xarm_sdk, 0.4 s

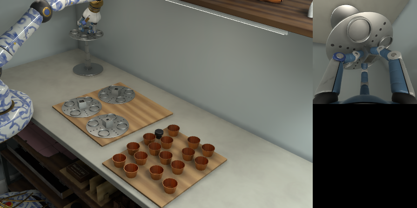R 678 176 236, 3 48 -88, 5 88 48, 24, tips 0 -11 143, 22 11 145, -21 11 145. Base. Camera -453 -1412 917, 63 59 -50, 70 -71 4
arm.set_servo_cartesian([678.3, 176.0, 236.4, 151.5, 0.0, 176.9])
arm.set_gripper_position(141)
arm.move_thumb(0.0, -11.4, 143.4)
arm.move_index(21.8, 10.7, 145.4)
arm.move_middle(-21.2, 10.7, 145.3)
base.move(0.0, 0.0, 0.0)

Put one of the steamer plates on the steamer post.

arm.set_servo_cartesian([678.9, 177.5, 223.0, 152.9, -0.1, 177.3])
arm.set_gripper_position(52)
arm.move_thumb(0.0, 4.7, 134.4)
arm.move_index(-16.2, -2.3, 120.4)
arm.move_middle(16.7, -2.3, 120.4)
base.move(0.1, 0.2, 0.0)
